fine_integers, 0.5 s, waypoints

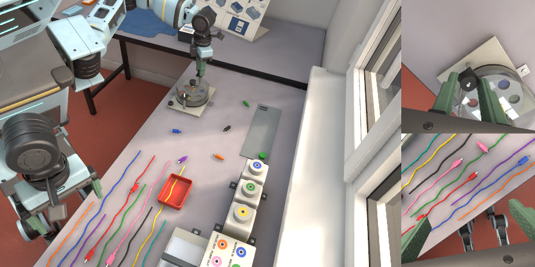R 499 9 199, 0 0 -100, 0 -100 0, 110. L 174 673 90, 0 0 -100, 92 -39 0, 30. Base. Camera 858 3 732, -48 49 -73, 67 74 6
49860,877,19883,-31415,18,-4,11000,17383,67326,9012,26169,17312,14,2950,0,0,0

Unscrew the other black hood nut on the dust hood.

49855,881,19889,-31418,20,-5,11000,17422,67297,9009,31366,-153,-10,2950,-9,5,1
